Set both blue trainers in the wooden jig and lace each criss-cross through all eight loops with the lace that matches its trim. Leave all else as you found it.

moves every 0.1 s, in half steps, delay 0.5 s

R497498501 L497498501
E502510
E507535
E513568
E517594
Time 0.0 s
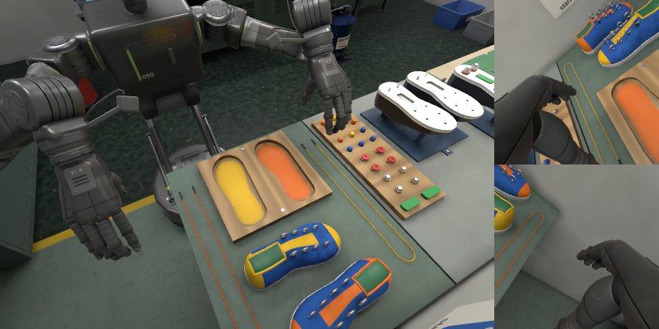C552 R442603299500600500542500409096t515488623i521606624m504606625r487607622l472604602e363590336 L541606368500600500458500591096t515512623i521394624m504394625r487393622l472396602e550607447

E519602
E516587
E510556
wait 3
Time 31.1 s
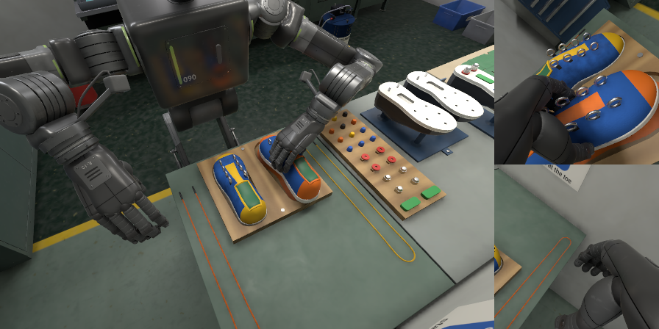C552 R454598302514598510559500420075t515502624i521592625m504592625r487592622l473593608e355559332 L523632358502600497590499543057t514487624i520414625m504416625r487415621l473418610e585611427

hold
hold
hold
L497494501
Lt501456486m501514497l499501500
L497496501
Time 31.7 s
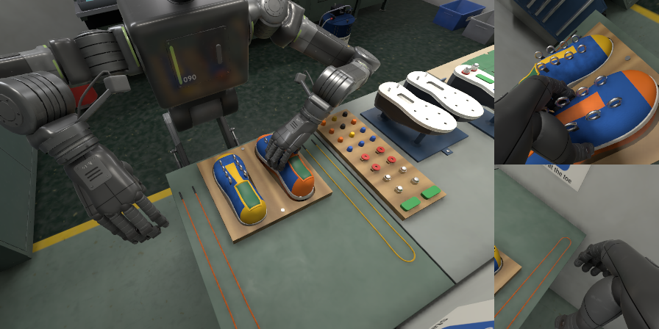C552 R454598302514598510559500420075t515502624i521592625m504592625r487592622l473593608e355559332 L522635360502600497590499543057t514487624i520414625m504416625r487415621l473418610e585612429

hold
hold
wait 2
L502494501499502502500
hold
L504498502500500504500
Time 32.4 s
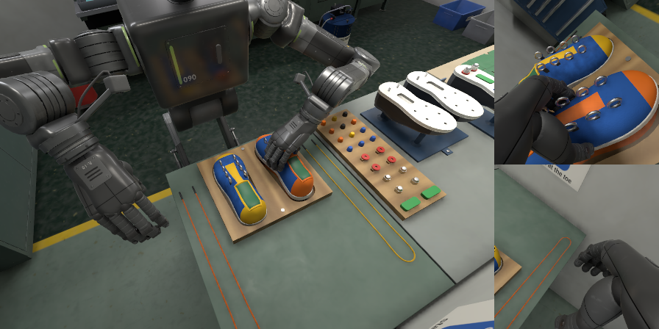C552 R454598302514598510559500420075t515502624i521592625m504592625r487592622l473593608e355559332 L522636359502600497590499543057t514487624i520414625m504416625r487415621l472417609e584612429

L504502502
L504504502501500503500
L499504502
L499504502
L499504502
L499504502
L499504502
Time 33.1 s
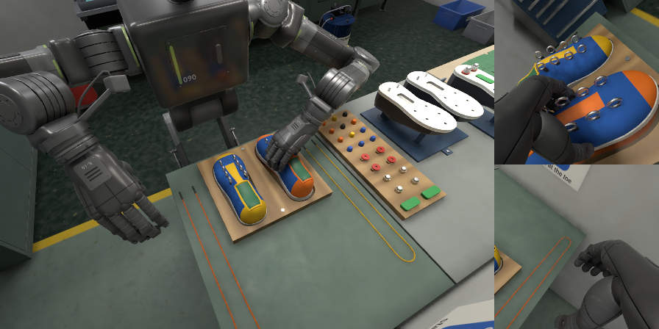C552 R454598302514598510559500420075t515502624i521592625m504592625r487592622l473593608e355559332 L522637359499600498590501543057t514487624i520414625m504416625r487415621l472417609e584613430

L499504502
L499504502
L501504503
L501506503t502456486l500502500
hold
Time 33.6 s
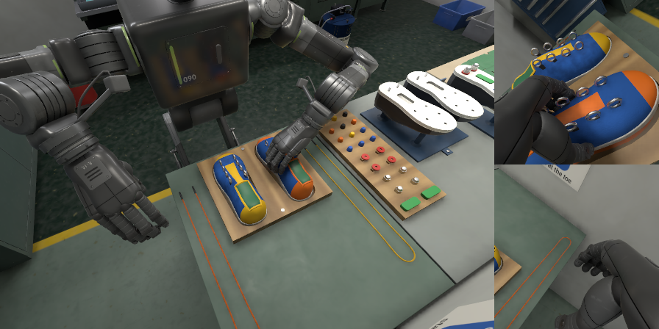C552 R454598302514598510559500420075t515502624i521592625m504592625r487592622l473593608e355559332 L522639359499600498591501542057t514487624i520414625m504416625r487415621l472417609e584614431

L502494501
Ll500503500
L502496501
hold
hold
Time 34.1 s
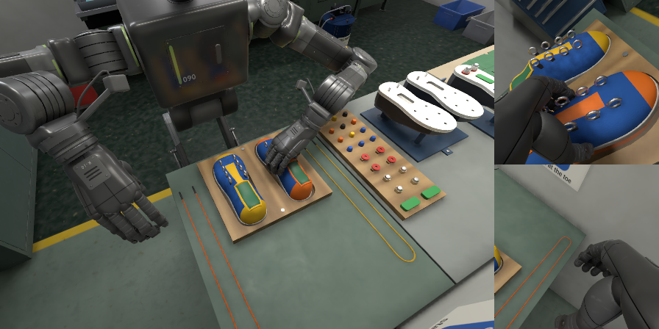C552 R454598302514598510559499420075t515502624i521592625m504592625r487592622l473593608e355559332 L522640359499600498591501542057t513487624i520414625m504416625r487415621l472417609e584614431

hold
L501500503t502462490i500523498m501512498r500506500
Lt500483498i500510500m500505499r500502500l500501500
Lt500501500i500499500m500499500r500499500l500499500
Lt500501500l500499500
Lt500500499i500499500m500499500r500498500l500498500
Lt500500499i500499500m500498500r500498500
Lt500502500i500497500m500496500r500496500l500496500
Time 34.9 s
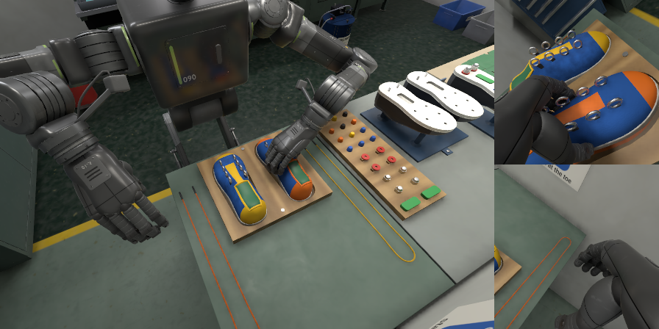C552 R454598302514598510559500420075t515502624i521592625m504592625r487592622l473593608e355559332 L522640359499600498591501542058t513487624i521413625m504415625r487415622l472417609e584614431

Lt500508500i500494500m500493500r500494500
Lt501506500i500494500m500495500l500497500
L499490502t501506500i500494500m500495500r500495500l500497500
L499476502t501502500i500499500m500498500r500498500
L500444500t500500501i500502500m500501500r500501500l500497499
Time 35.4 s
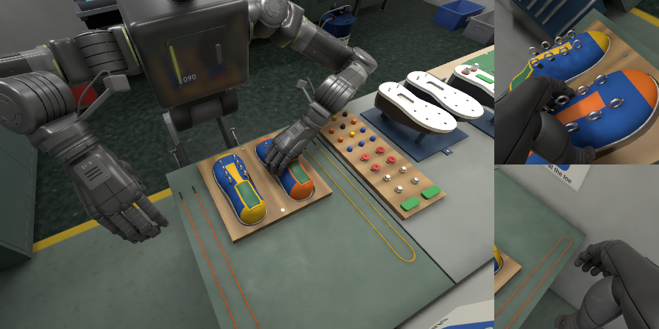C552 R454598302514598510559500420075t515502624i521592625m504592625r487592622l473593608e355559332 L522640359499600498591502542067t514492624i521409625m504411625r487411622l473414609e584614431

L502410501i500504500m500503500r500503500
L502388501i500504500m500503500l500498499
L499388502
L499414502
L500446500
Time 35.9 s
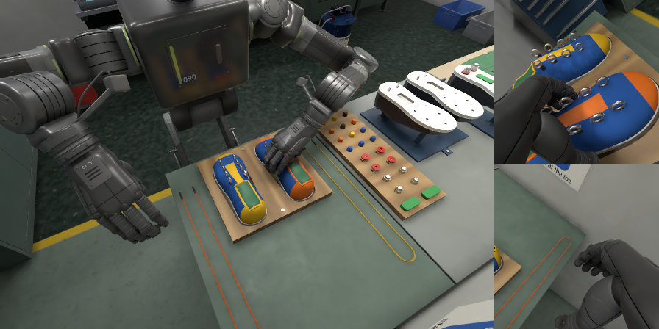C552 R454598302514598510559500420075t515502624i521592625m504592625r487592622l473593608e355559332 L522635360499600498591502542080t515499624i521404625m504405625r487405622l473408608e584612429

L502476501502500501500
L502490501
hold
hold
B498499500
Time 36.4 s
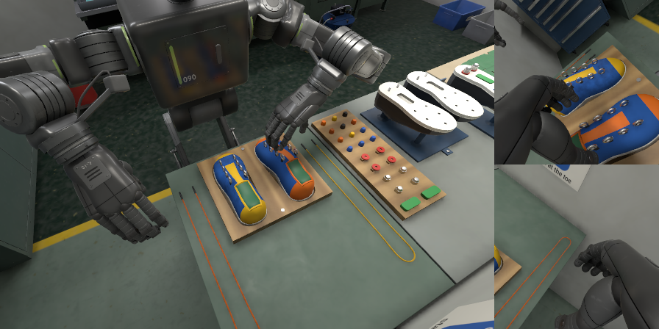C552 R454598302514598510559500420075t515502624i521592625m504592625r487592622l473593608e355559332 L522612360499600498591502542076t515499625i521408625m504408625r487407622l473409609e587603420

B490497500
B478494500
B465490500
B453486500
B444484500
B439482500
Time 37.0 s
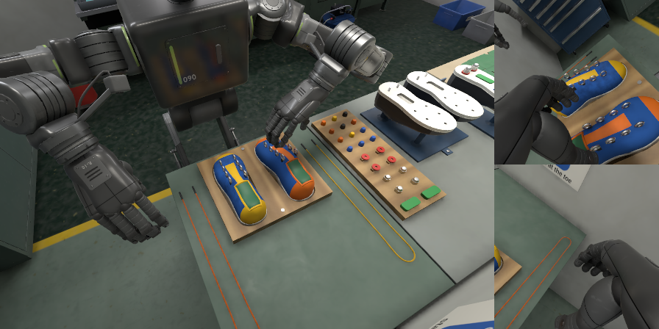C552 R453598303514599510559500420075t515502624i521592625m504592625r487592622l473593608e354559333 L522611360499600499591502542076t515499625i521408625m504408625r487407622l473409609e586603420

B438482500
B440482500
B444483499
B452486499
B461489500
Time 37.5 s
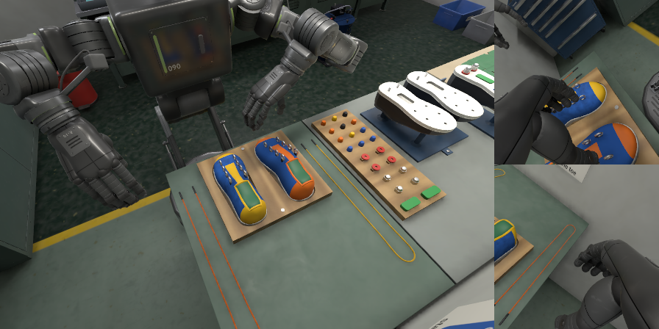C552 R435597323514598510559499420075t515502624i521592625m504592625r487592622l473593608e336560352 L504611380499600498591502542076t515499625i521408625m504408625r487407622l473409609e569603439

B473492500
B486496500
hold
hold
hold
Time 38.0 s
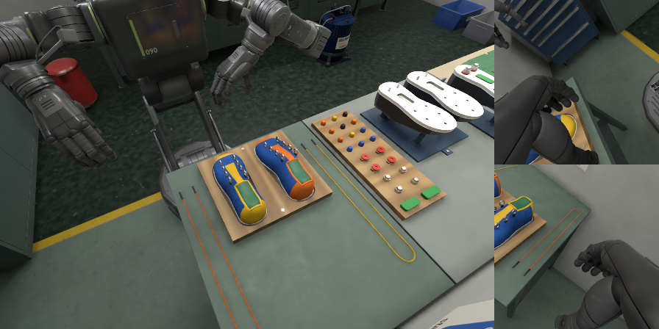C552 R415598344515598510559499419075t515502624i521592625m504592625r487592622l473593608e317559373 L484611401499600498591501542076t515499625i521408625m504408625r487407622l473409609e549603460

hold
hold
hold
hold
hold
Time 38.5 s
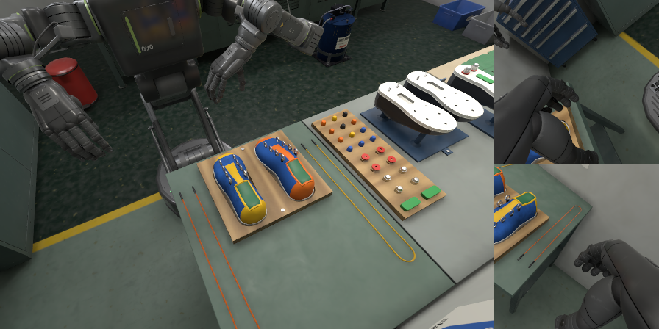C552 R414598346514599510559500419075t515502624i521592625m504592625r487592622l473593608e315559376 L483611403499600499591502542076t515499625i521408625m504408625r487407622l473409609e547603463

hold
Li500499500m500503500
Lt500504500i498495501m500519494r500511499l499500500
Lt500509500i496490500m501538478r501533488l502523501
Lt500512498i495490498m502540461r502548465l506547485
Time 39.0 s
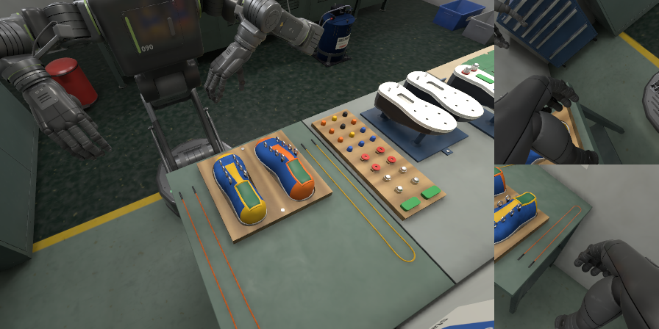C552 R414598346514598510559500419075t515502624i521592625m504592625r487592622l473593608e315559376 L482611403499600498591502542076t515499625i521408625m504408625r487407622l473409609e547603463

Lt501509498i497493498m502525459r502537452l505546461
Lm501509478r501516464l502524455
Lm500503493r501503484l501504471
Lm500501495l501499490
Lr501500498
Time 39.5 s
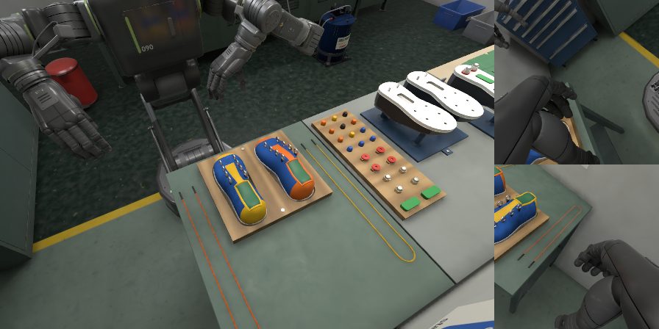C552 R414598346514598510559500419075t515502624i521592625m504592625r487592622l473593608e315559376 L482611403499600498591502542070t515508624i517398625m505447601r488444606l477438608e547603463

Rt500499500i500501500m500498500 Lr500500498l501500498
Rt500496500i498505500m500481494r500489499l500497501 Lr500500498
Rt500491500i496510500m501462478r501467488l503475502 Lr500500498l500500498
Rt500489499i495511499m502460461r502453465l506451487
Rt500491498i496507498m502475459r502463452l506451460
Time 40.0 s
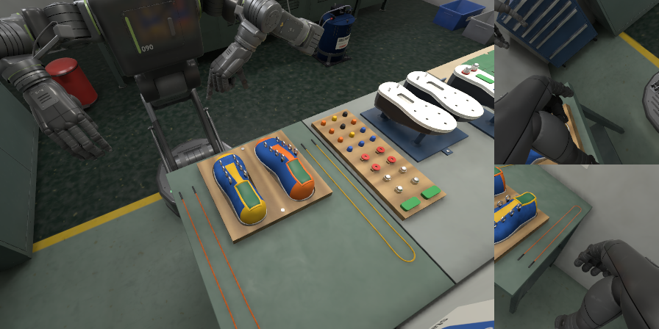C552 R414598346514598510559500419075t515502624i521592625m504592625r487592622l473593608e315559376 L482611403499600498591502542072t515512623i516394624m506457575r490461570l479462563e547603463

Rm501490478r502484464l504475455 Lr500499499l500499499
Rm500497493l500497471
Rm500499495l499503489
Rr500500498l500501496
Rr500500496l500500497 Le508484506
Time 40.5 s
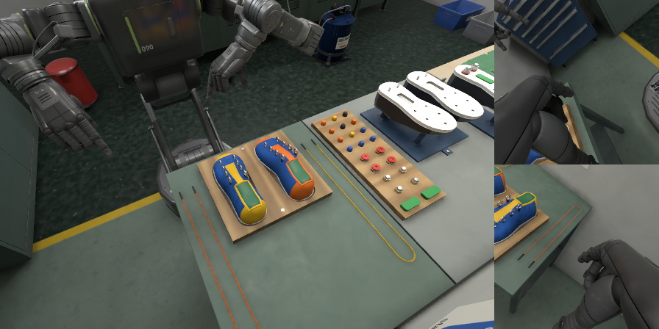C552 R414598346514598510559500419070t515490624i516604624m506546586r489543586l479542592e315559376 L482611403499600498591502542072t515512623i516394624m506457574r490461567l479462561e547603463

Le517458515
Le523440522
Le521436521
Le517440520
Le514442518
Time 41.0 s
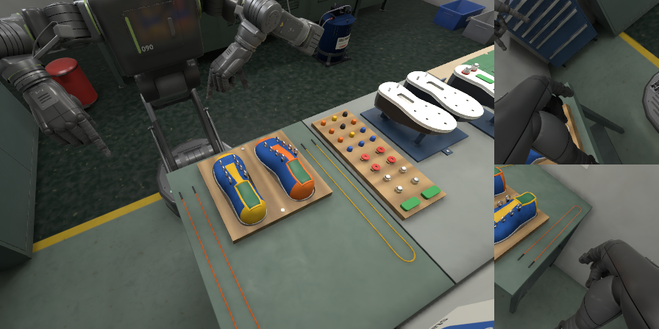C552 R414598346514598510559500419070t515488623i515603625m506543574r490540568l479539561e315560376 L482611403499600499591502542072t515512623i516394624m506457574r490460567l479461560e547602463

Le512442517
Le508444515
Le506448514
Le505448513
Le502450510
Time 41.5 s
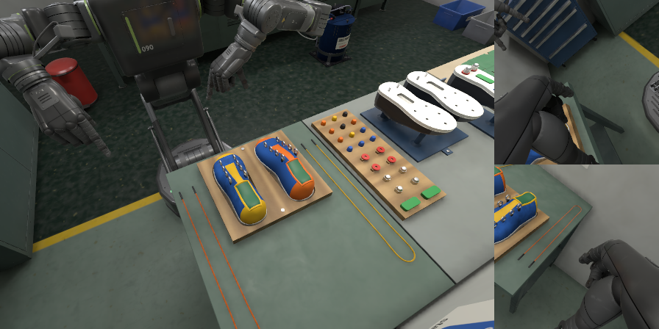C552 R414598346514598510559500419070t515488623i515603625m506543574r490540567l478539560e315559376 L482611403499600499591501542072t515512623i516394624m506457574r490460567l479461560e552587468

Le500450509
Le497452505
hold
hold
hold
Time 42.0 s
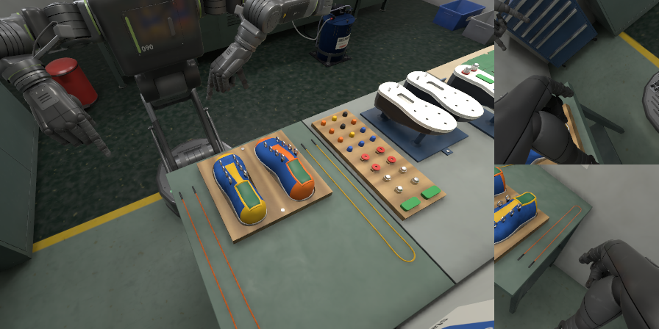C552 R414598346514598510559500419070t515488623i515603625m506543574r490540567l478539560e315559376 L482611403499600499591501542072t515512623i516394624m506457574r490460567l479461560e554573471

hold
Re500514496
Re500530491
Re503534488
Re503532488
Re504532491 Le500502500
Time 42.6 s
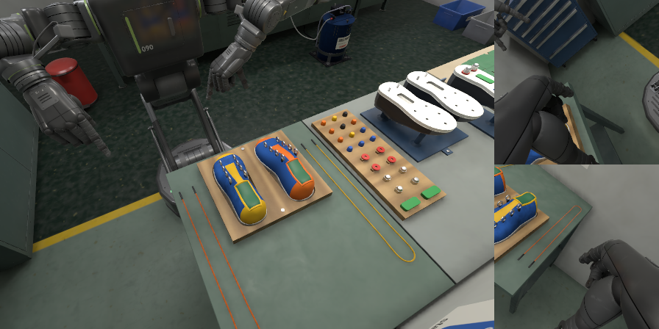C552 R414598346514598510559500419070t515488623i515603624m506543574r490540567l478539560e315559376 L482611403499600499591502542072t515512623i516394624m506457574r490460567l479461560e553567472

Re507536490
Re507536490
Re509532491
Re509534491
Re512536490
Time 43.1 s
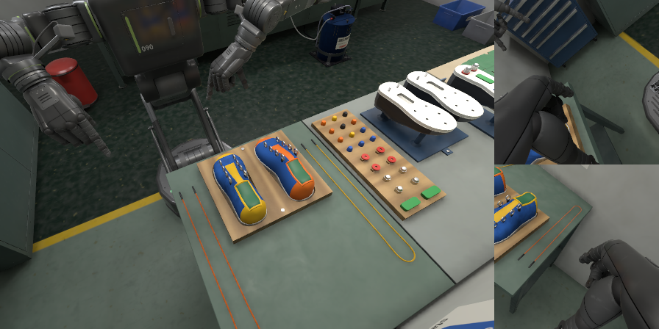C552 R414598346514599510559500419070t515488623i515603624m506543574r490540567l478539560e316567374 L482611403499600498591502542072t515512623i516394624m506457574r490460567l479461560e553568472

Re514542489
Re517542488
Re519544489
Re524550487
Re529554487
